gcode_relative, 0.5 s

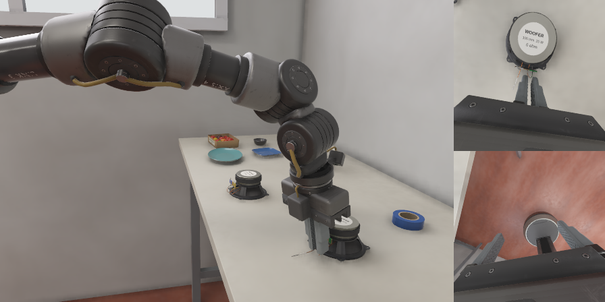R 523 69 1065, 0 0 -100, 0 -100 0, 110. L 638 587 872, 9 20 -98, 91 -42 0, 8. Camera 790 46 1192, -52 81 -27, 84 54 1

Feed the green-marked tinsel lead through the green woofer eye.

T2 G91 G1 X-3.3 Y-6.5 Z-1.3 A3.9 B-1.7 C-0.1 S9.0
